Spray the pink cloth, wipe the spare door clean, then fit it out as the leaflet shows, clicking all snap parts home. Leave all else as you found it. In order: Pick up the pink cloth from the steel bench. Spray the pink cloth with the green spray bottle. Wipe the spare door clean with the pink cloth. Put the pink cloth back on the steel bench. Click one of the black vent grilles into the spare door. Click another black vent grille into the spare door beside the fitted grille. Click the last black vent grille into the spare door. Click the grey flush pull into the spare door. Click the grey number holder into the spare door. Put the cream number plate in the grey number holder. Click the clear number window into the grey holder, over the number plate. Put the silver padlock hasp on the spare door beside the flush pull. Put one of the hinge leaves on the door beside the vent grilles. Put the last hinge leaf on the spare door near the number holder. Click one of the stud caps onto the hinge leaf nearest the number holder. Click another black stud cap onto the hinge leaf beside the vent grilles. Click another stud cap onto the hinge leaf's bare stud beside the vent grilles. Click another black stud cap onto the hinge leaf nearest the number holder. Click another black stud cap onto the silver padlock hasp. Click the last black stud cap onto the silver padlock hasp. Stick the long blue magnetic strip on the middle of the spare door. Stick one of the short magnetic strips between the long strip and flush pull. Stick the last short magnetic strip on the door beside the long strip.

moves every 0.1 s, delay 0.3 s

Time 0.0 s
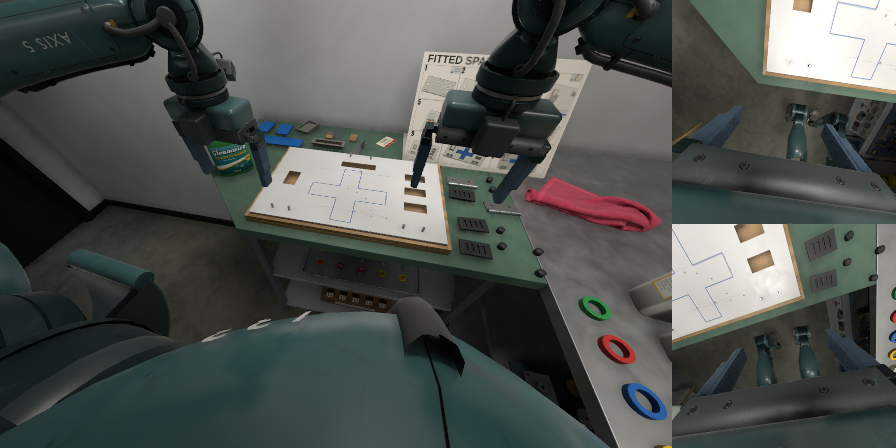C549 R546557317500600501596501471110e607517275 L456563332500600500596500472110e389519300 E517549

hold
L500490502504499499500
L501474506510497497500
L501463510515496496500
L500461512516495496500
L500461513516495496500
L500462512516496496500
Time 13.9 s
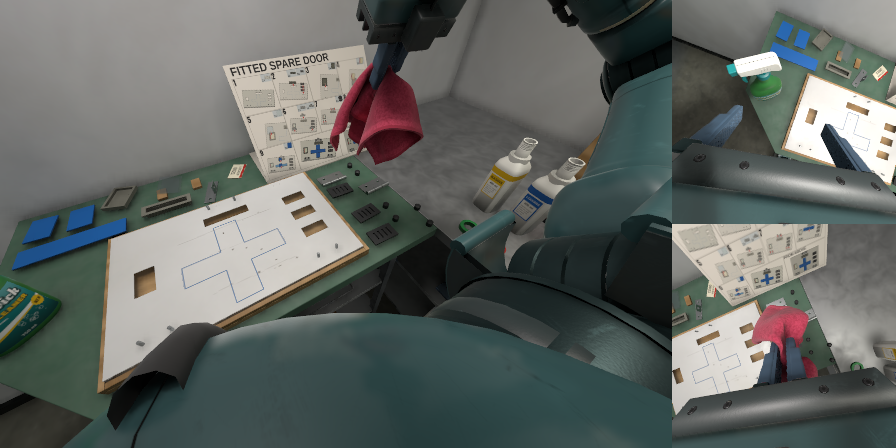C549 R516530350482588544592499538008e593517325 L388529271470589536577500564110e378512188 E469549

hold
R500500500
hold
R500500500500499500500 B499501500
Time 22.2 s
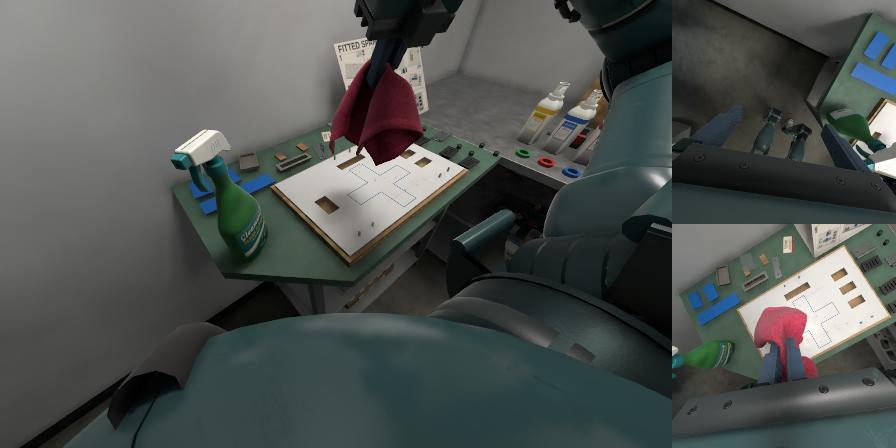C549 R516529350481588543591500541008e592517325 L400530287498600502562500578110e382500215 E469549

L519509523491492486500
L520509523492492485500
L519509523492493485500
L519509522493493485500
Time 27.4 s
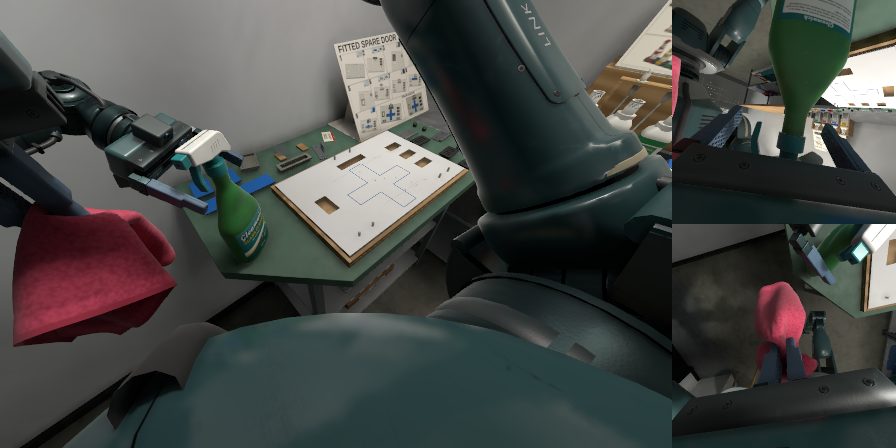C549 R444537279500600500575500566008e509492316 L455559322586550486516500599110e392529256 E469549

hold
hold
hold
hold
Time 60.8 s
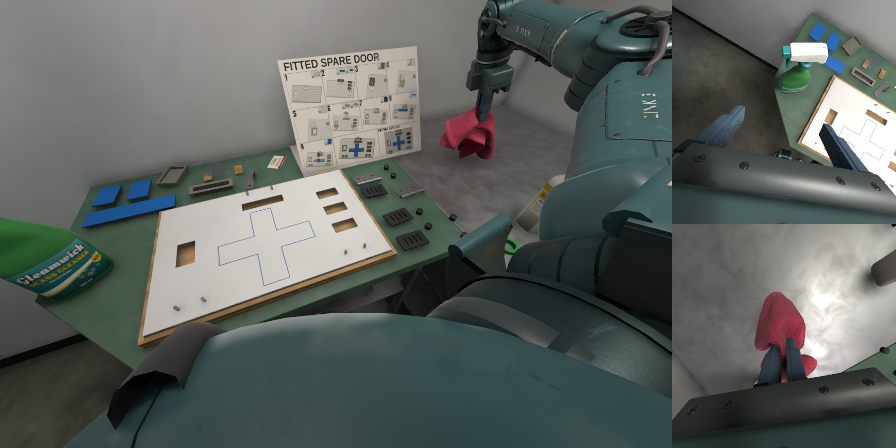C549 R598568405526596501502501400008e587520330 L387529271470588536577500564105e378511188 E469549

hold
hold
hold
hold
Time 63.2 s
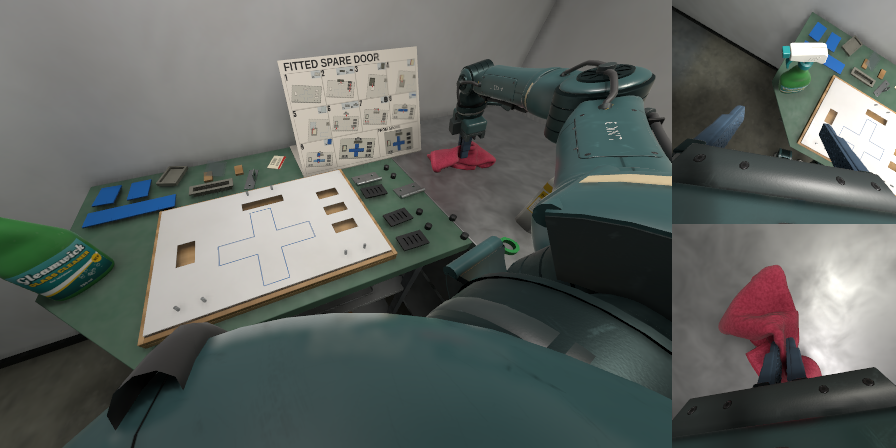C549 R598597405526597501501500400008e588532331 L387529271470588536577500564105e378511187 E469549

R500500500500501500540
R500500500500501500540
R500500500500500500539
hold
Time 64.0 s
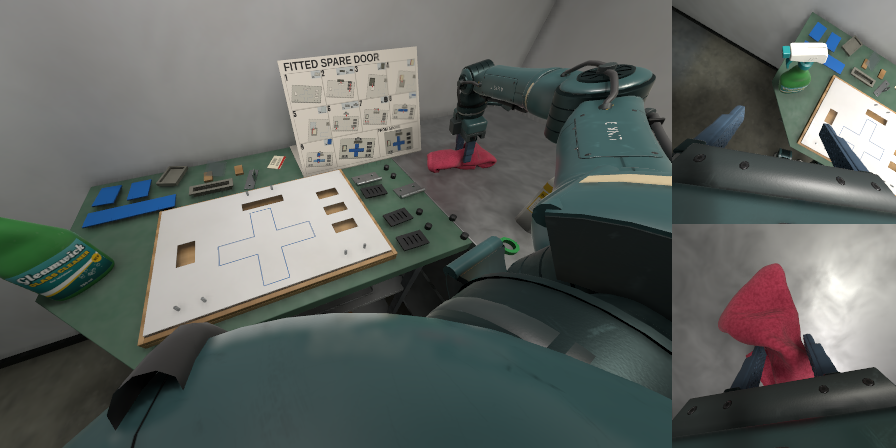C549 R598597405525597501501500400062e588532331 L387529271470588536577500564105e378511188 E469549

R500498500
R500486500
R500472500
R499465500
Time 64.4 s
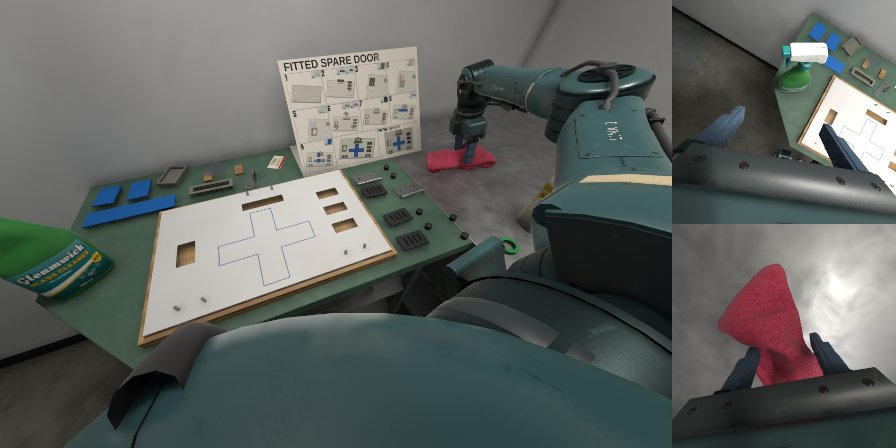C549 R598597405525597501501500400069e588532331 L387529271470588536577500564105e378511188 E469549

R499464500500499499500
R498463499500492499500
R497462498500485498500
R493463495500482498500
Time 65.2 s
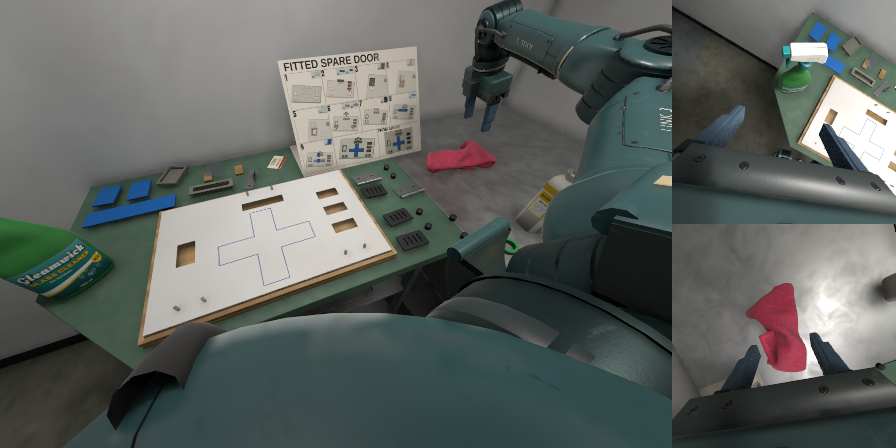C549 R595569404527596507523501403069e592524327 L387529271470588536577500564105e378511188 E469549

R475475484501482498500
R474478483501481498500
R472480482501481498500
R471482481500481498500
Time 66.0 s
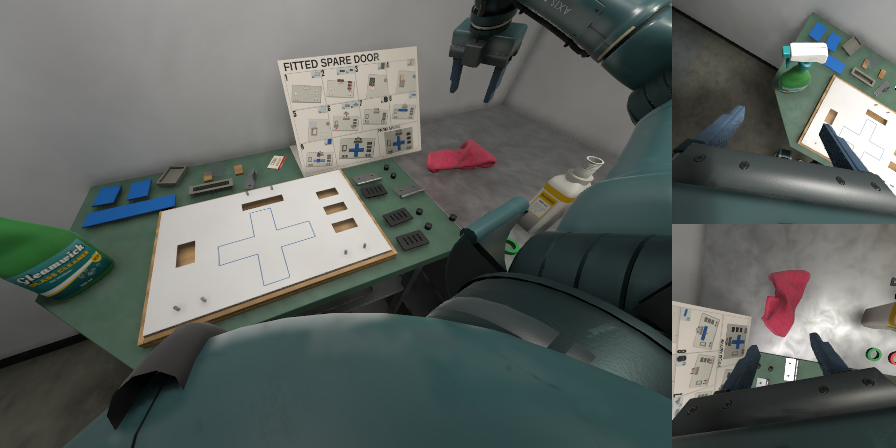C549 R575547390525594525571500430069e602522319 L387529271470588536577500564105e378511188 E469549

R468489479501481499500
R468490479501481500500e501493497
R468490479501481500500e500493498
R467491478502482500500
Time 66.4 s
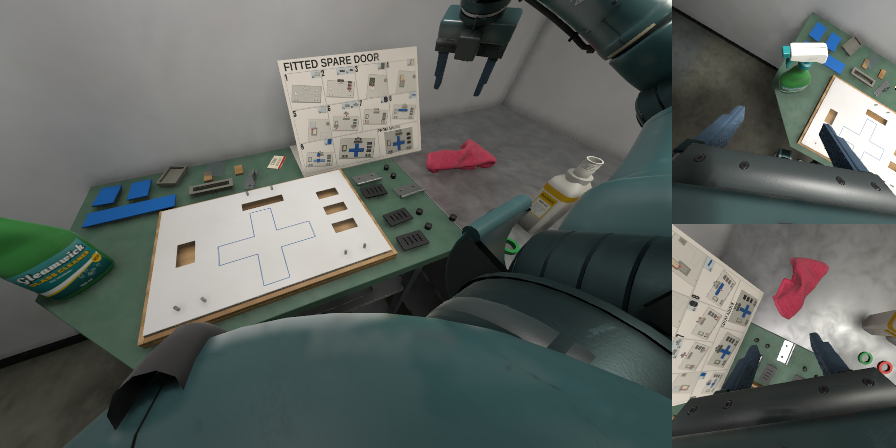C549 R562542381518592534588500452069e603523317 L387529271470588536577501564105e378511188 E469549

R467493478502482499500
R467493478502481500500
R467492478501481500500
R466492478501481500500
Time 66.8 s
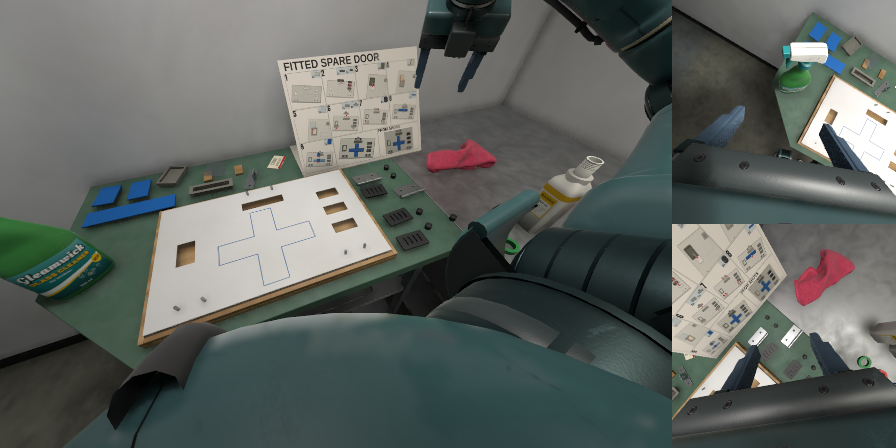C549 R548538372509591540598500478069e603520317 L387529271470588536577501564105e378511188 E469549

R466493478502481500500
R466493477502481501500e493488502
R467491477502481501500e493487502
R467489478502481501500e492486502
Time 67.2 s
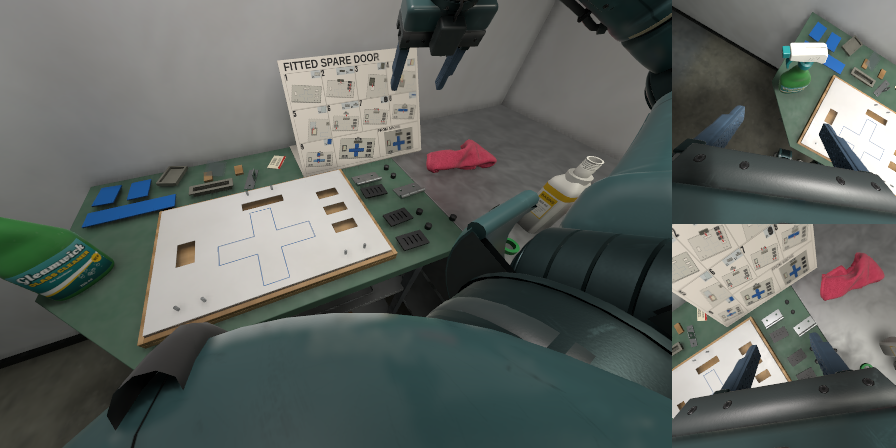C549 R532534361496590544600499510069e600517318 L387529271470588536577500564105e378511188 E469549

R470489480501482501500
R481492487501489501500
R493497495500496501500
hold
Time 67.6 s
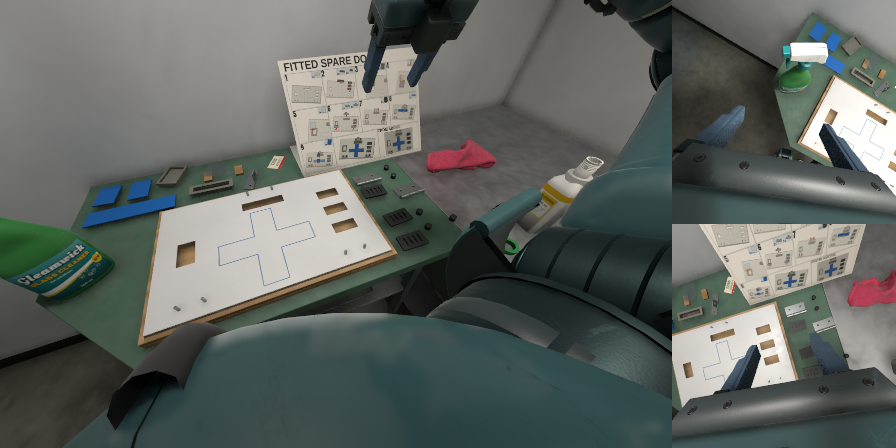C549 R518530351483588544593499537069e596511319 L387529271470588536577500564105e378511188 E469549

hold
B499501499
B492505490
B479513475
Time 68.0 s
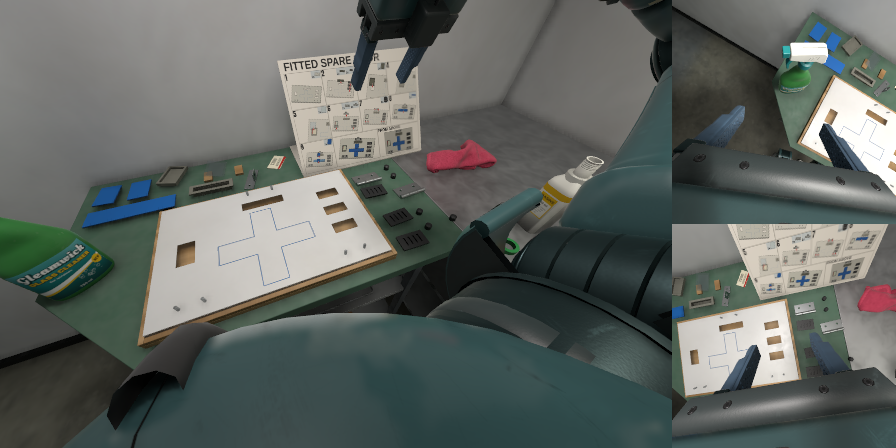C549 R516529350481588543592500540069e596510319 L387529271470588536577500564105e378511187 E469549

B466521460
B460525453
B462524455
B472518467
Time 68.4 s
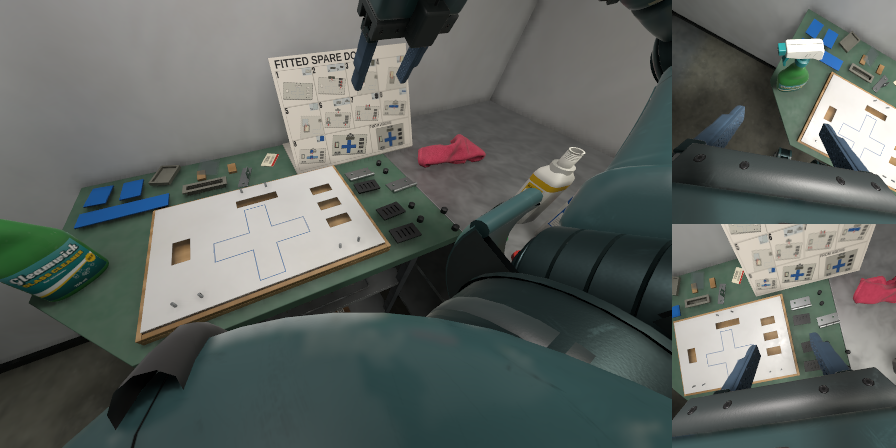C549 R517530350481588543592500540069e594510322 L387529271470588535577501564105e379511187 E469550

B487508484
hold
hold
hold
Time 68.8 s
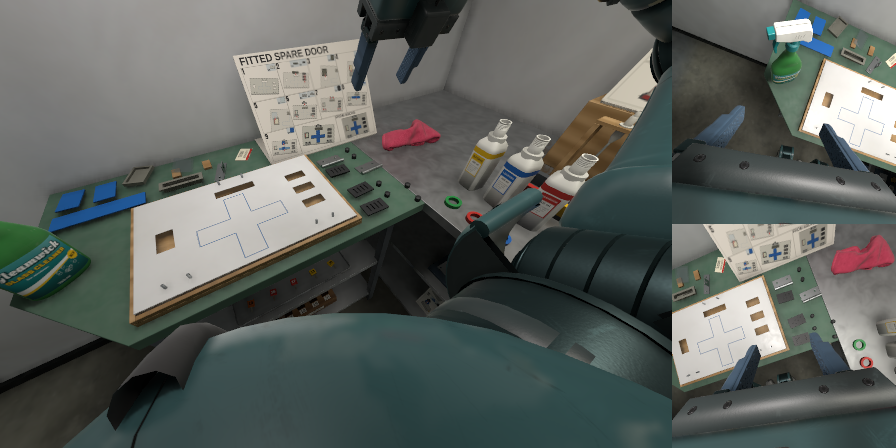C549 R517529350481588544592500540069e596510320 L387529271470588536577500564105e378511188 E469549

hold
hold
hold
R504513503496499498507
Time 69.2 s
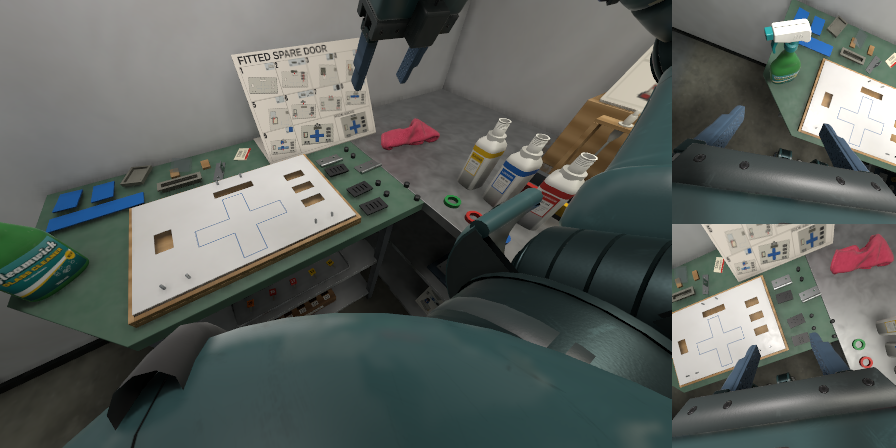C549 R517529350481588543592500540069e596510319 L387529271470588536577500564105e378511188 E469549

R507528506492498496500
R508540508490498496500
R507546507490498496500
R507549505490497496500
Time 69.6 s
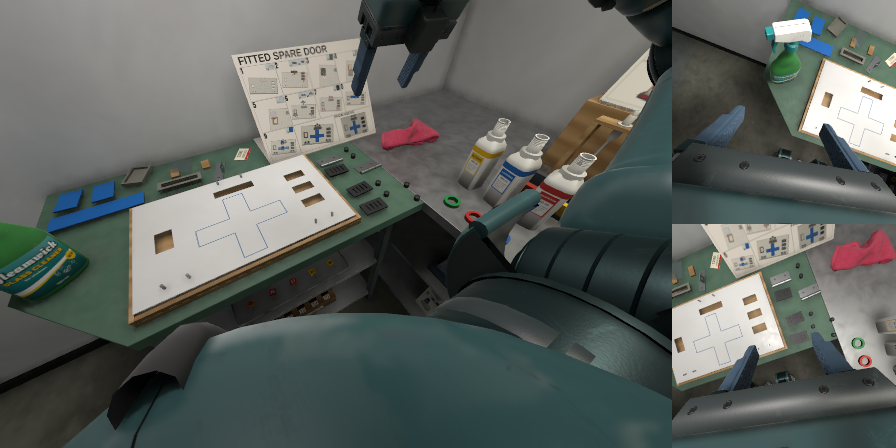C549 R518535351483591538591500541076e597513320 L387529271470588536577500564105e378511188 E469549

R507550505490497495500e502512502
R506550504490498495500e500509503
R506549504490498495500e497509505
R506549504490498495500e496509506
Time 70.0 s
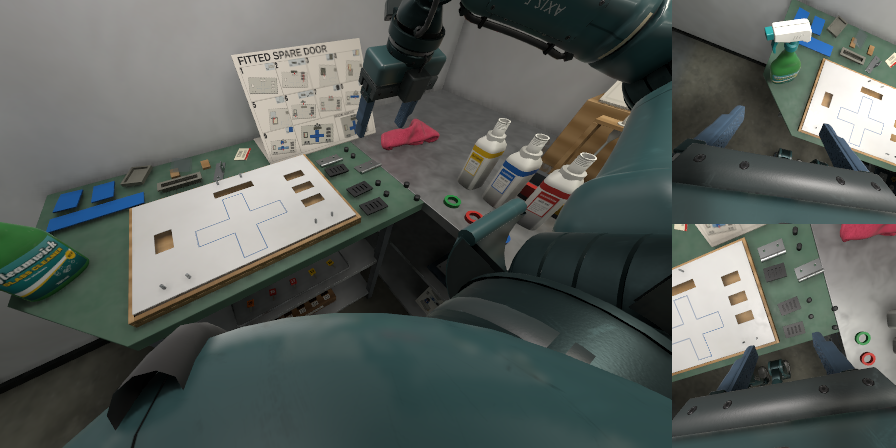C549 R521553354487596525590500544076e598518321 L387529271470588536577500564105e378511187 E469549

R506549504491497495500e494507507
R505549502491497495500
R504546501491498495500
R502534500
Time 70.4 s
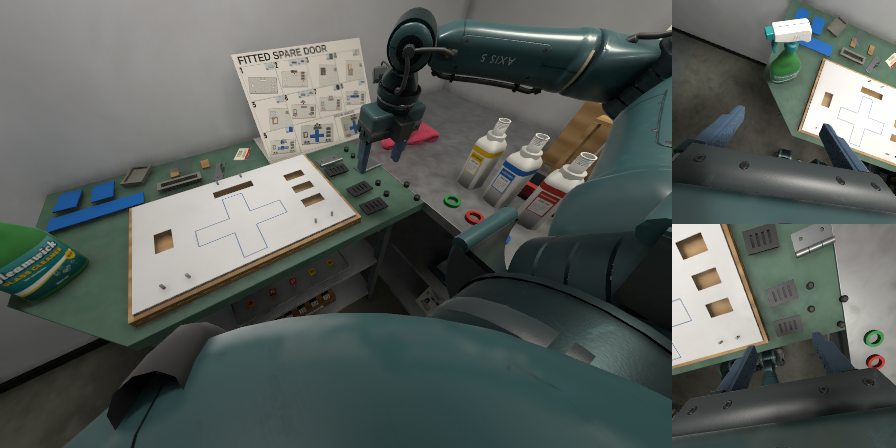C549 R523574356494599510588500547076e597522323 L387529271470588536577500564105e378511187 E469549

R501520500
R500508500500500500500
hold
hold
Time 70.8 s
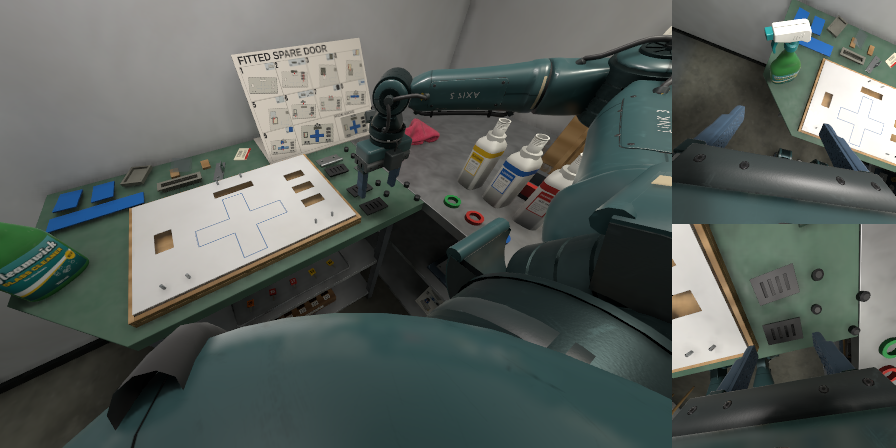C549 R524591356500600500587500549076e593525326 L387529271470588536577500564105e378511187 E469549

hold
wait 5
R499513500
R499526499
R500526499
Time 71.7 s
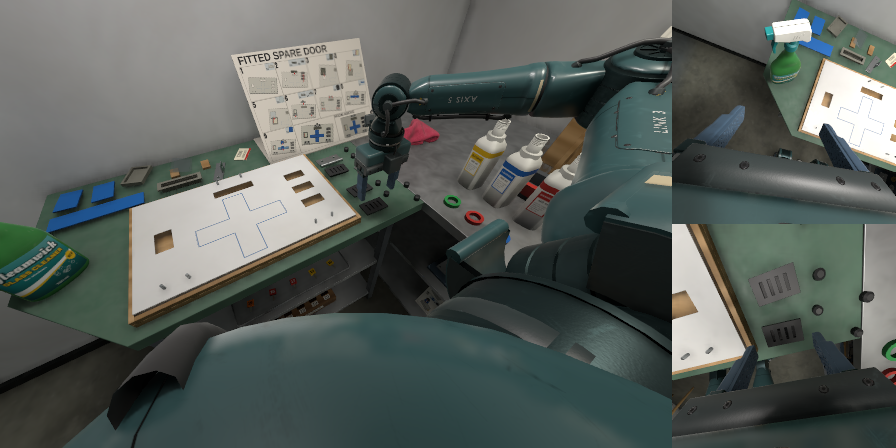C549 R524592356500600500587500549076e593525327 L387529271470588536577500564105e378511188 E469549

R500518499
R500511500
R500507500
hold
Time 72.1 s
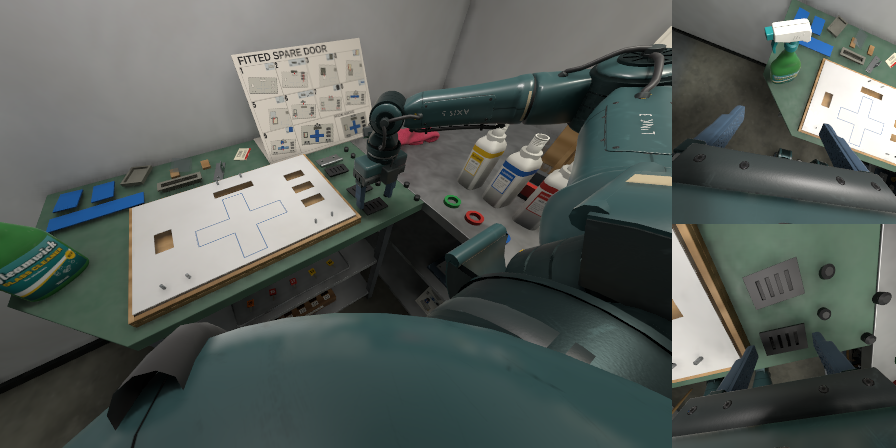C549 R524601356500600500587500549076e591528328 L387529271470588536577500564105e378511187 E469549

R500501500
R500500500500500500475
hold
hold
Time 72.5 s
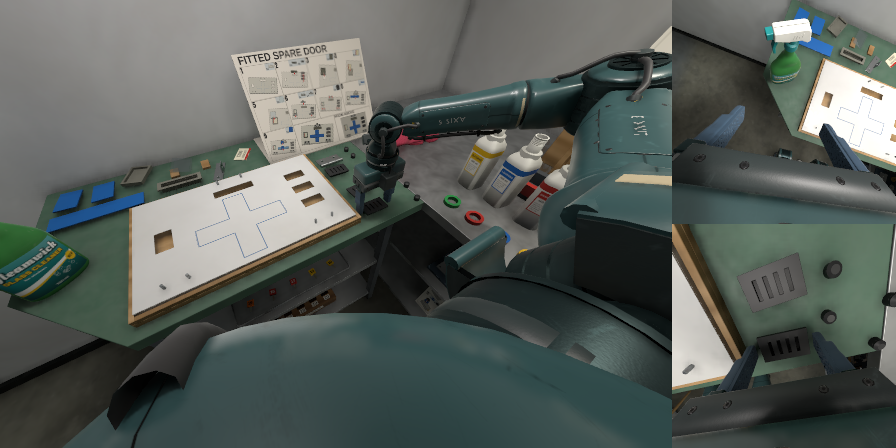C549 R524603356500600500587500549076e591528328 L387529271470588536577500564105e378511187 E469549

hold
hold
hold
R500491500
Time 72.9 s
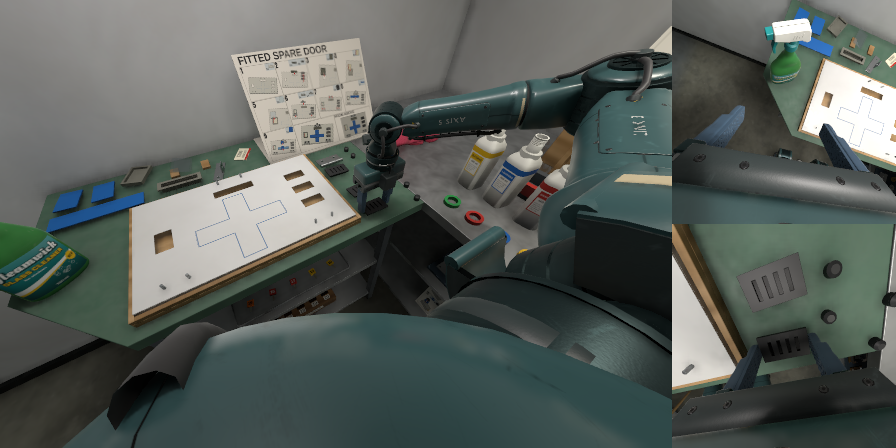C549 R524603356500600500587500549065e591528328 L387529271470588536577500564105e378511187 E469549

R498482500
R489473502
R478469504500499500500
R467472505
R460478506500499500500
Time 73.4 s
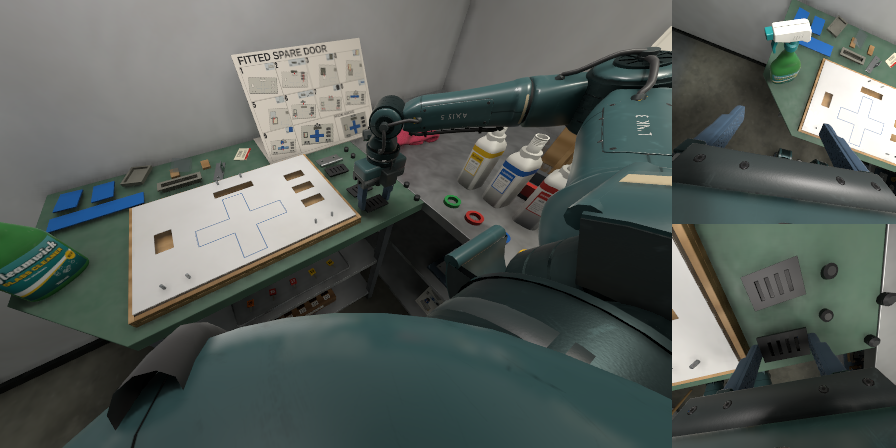C549 R524600356500600500587500549065e592527328 L387529271470588536577500564105e378511187 E469549

R457485506
R456489506500499500500
R455492507
R455495507500499501500
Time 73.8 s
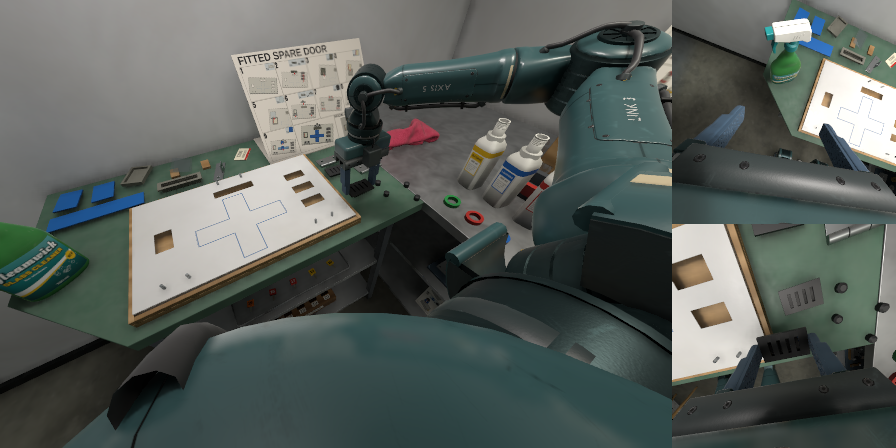C549 R511588358500600500587500550065e581522333 L387529271470588536577501564105e378511188 E469549

R456502506
R460509505501499501500
R476513504501499500500
R492513502
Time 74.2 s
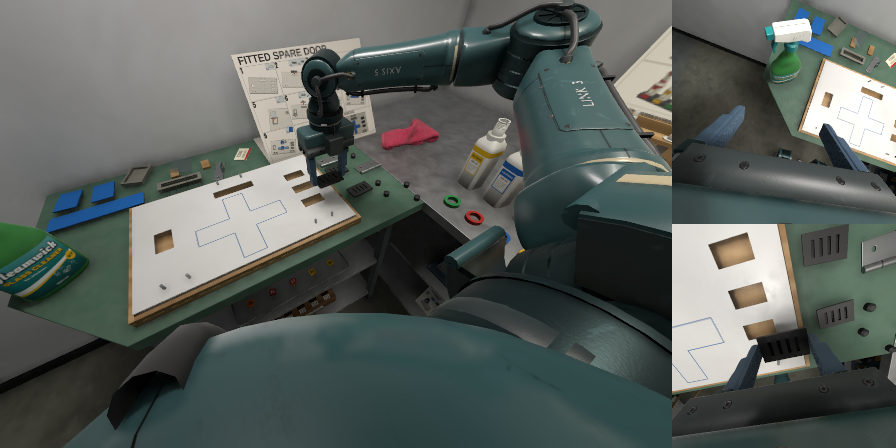C549 R492584360500600500586500551065e563519339 L387529271470588536577501564105e378511188 E469549

R501508501
R501503500
hold
hold
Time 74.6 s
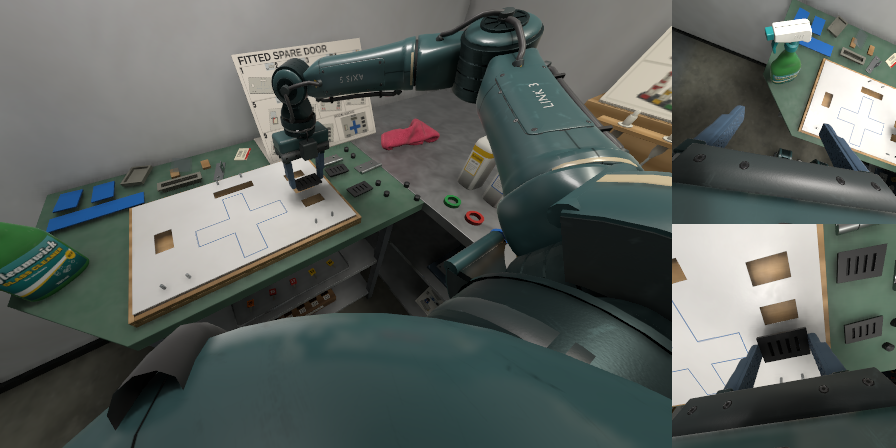C549 R481589362500600500585500552065e552521341 L387529271470588536577501564105e378511188 E469549

hold
R504502494
R507505488499500499500
R507508487
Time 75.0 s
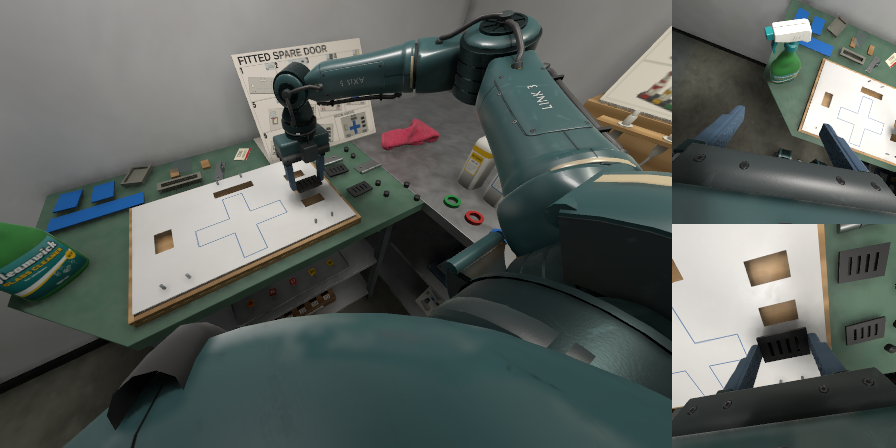C549 R481590362500600500585500552065e552521341 L387529271470588536577500564105e378511187 E469549

R505511489500501499500e503501500
R503511494500501499500
R501509498
R501508500
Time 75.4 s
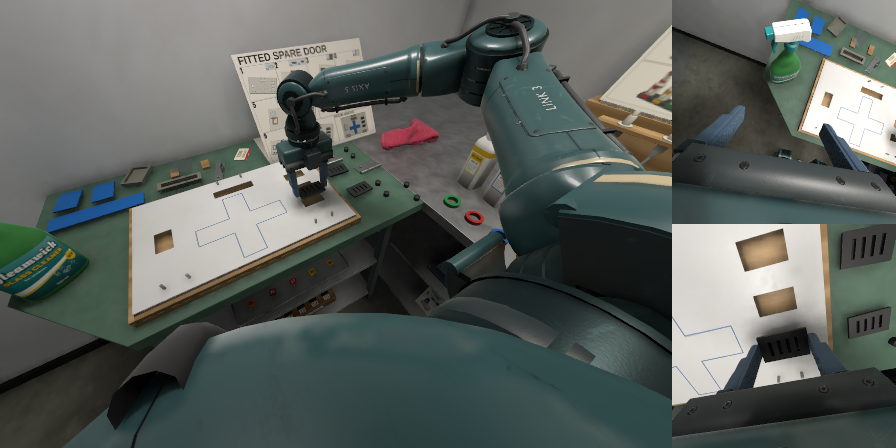C549 R484593357501600500586499552065e555522341 L387529271470588536577500564105e378511187 E469549

R500507500
R500507500
R500507500
hold
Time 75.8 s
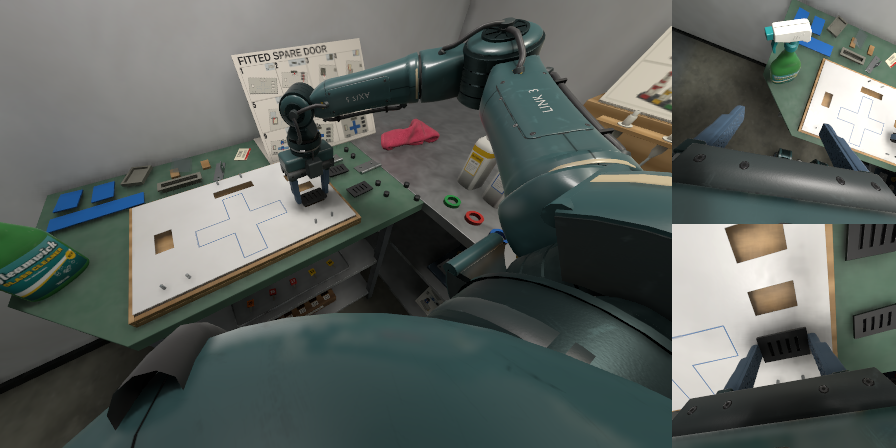C549 R484597356501600500586499551065e555523341 L387529271470588536577500564105e378511187 E469549

hold
R500502500
hold
R500502500500500500510
R500502500500500500509
hold
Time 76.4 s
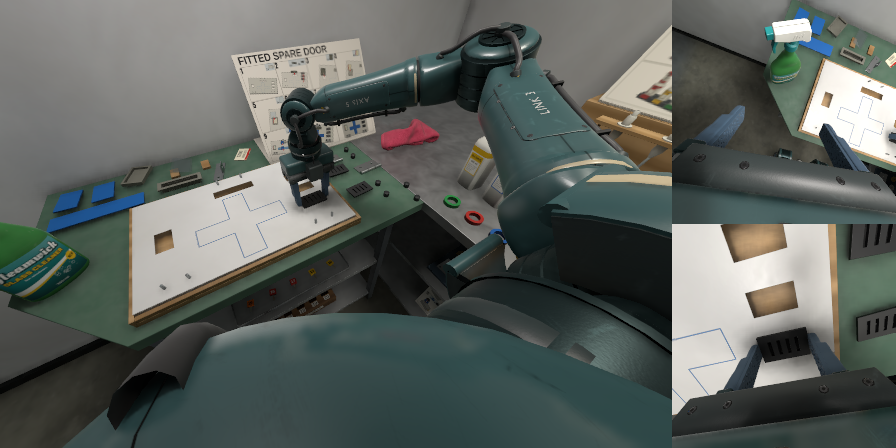C549 R484598357501600500586499551065e554524341 L387529271470588536577500564105e378511188 E469549

hold
R500499500
R500495500
R500492500500500500473
R500493500
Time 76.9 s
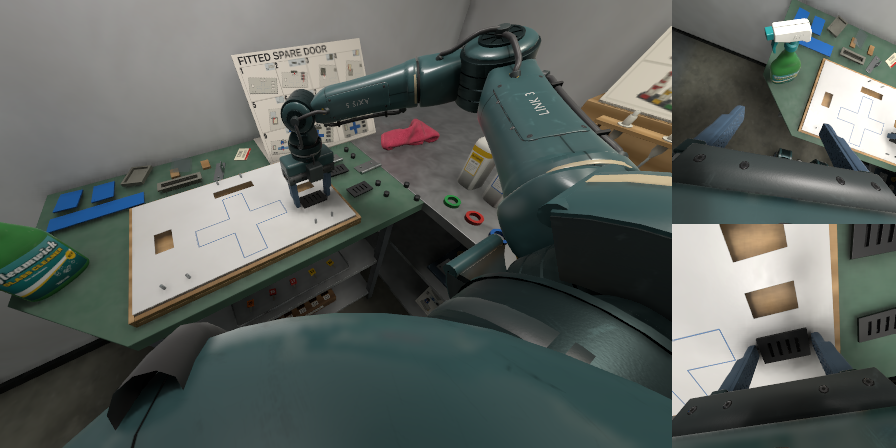C549 R484599357501600500586499551074e554524341 L387529271470588536577500564105e378511187 E469549

hold
hold
R500501500
R500504500500500501500
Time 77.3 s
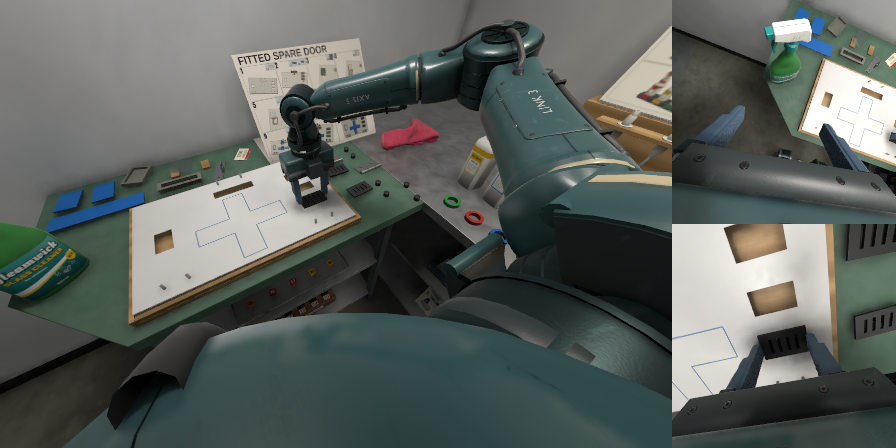C549 R484596356501600500586499551056e555523341 L387529271470588536577500564105e378511188 E469549

R500507500
R501505500500500501500
hold
hold
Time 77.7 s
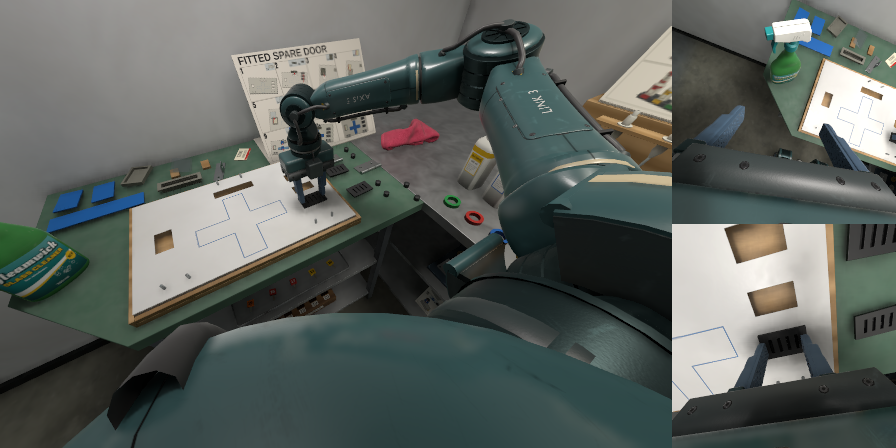C549 R484597356500600500586500551047e555524341 L387529271470588536577500564105e378511188 E469549

R501506500
R501510500
R501513500
R501516500
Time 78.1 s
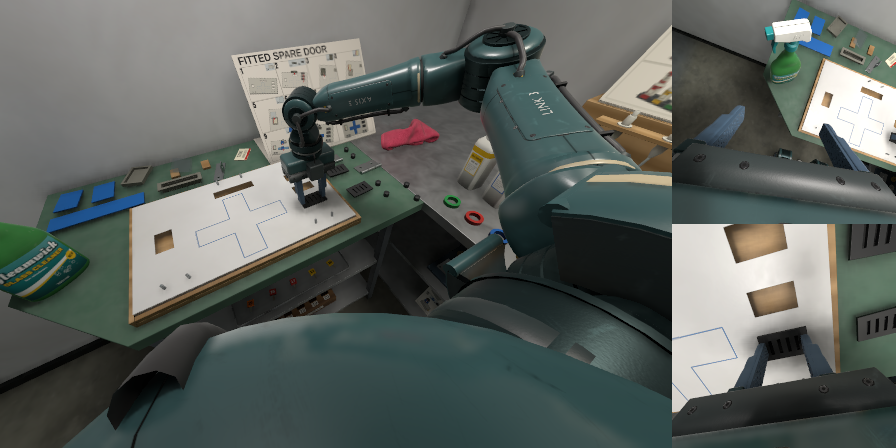C549 R484597357499600500586500551047e556524341 L387529271470588536577500564105e378511188 E469549

R501516500
hold
hold
R501501500e500495499
R503487501499500500530
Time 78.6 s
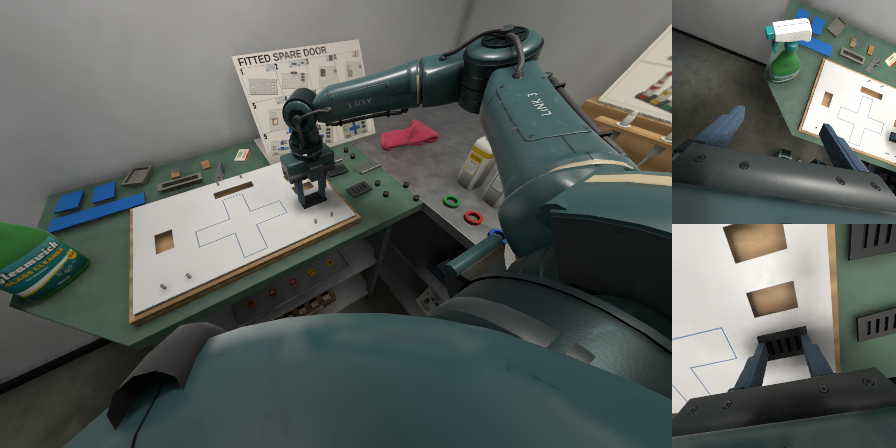C549 R484598357499600501586500551047e555525342 L387529271470588536577500564105e378511188 E469549

R513476506500499500500
R526473512501498500500
R535481518500498500500
R539489520500498500500
